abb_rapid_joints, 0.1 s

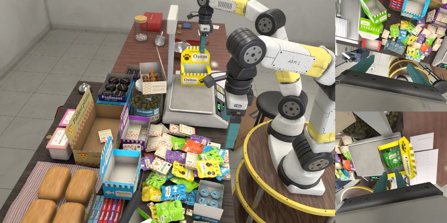R joints 24 22 -15 67 4 91 -42, 521 -468 312, -1 14 -99, 8 -99 -14, 26. L joints 10 6 -7 66 -8 106 -19, 463 347 473, 0 0 -100, 0 -100 0, 110. Camera 600 996 1046, 5 -78 -63, -100 -9 3
T_ROB_R: MoveAbsJ [23.6,22.1,-15.0,66.8,4.5,91.5,-41.9], vmax, fine, tool0;
T_ROB_R: g_MoveTo 26.0;
T_ROB_L: MoveAbsJ [9.7,5.7,-7.3,65.5,-8.3,105.9,-19.4], vmax, fine, tool0;
T_ROB_L: g_MoveTo 110.0;

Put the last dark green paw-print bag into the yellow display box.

T_ROB_L: MoveAbsJ [9.1,5.7,-6.8,66.7,-8.8,104.6,-19.8], vmax, fine, tool0;
T_ROB_L: g_MoveTo 107.0;
